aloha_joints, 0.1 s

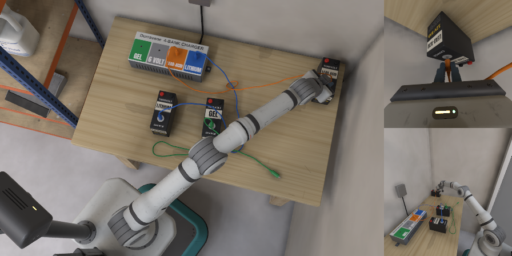R joints 18 53 47 0 34 0, 894 -263 125, 69 -22 -69, 30 95 0, 14. Torso joints 369. Base. Camera 188 -281 1538, 19 21 -96, 61 -79 -6
[0.306, 0.928, 0.822, 0.002, 0.585, 0.000, 0.12, 0.369, 0.000, 0.000, 0.000]

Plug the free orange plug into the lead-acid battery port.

[0.306, 0.932, 0.833, 0.003, 0.573, 0.000, 0.00, 0.369, 0.000, 0.000, 0.000]
